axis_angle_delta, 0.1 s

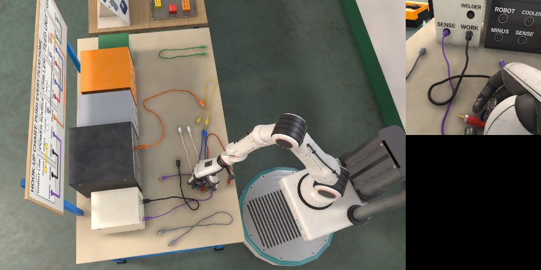R 523 -207 4, 20 43 -88, 90 -43 0, 12, tips 25 43 154, 25 91 157, 9 62 106, -14 57 93, -30 55 85. Base. Camera 693 146 1683, -15 -35 -93, -94 33 3

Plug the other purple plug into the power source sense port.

position: 0.0 0.0 -0.1; gripper: 1.3; thumb: 0.0 0.0 0.1; index: 0.0 0.0 0.0; middle: -0.1 0.1 -0.1; ring: 0.0 0.0 0.0; little: 0.0 0.0 0.0
base: 0.0 0.0 0.0
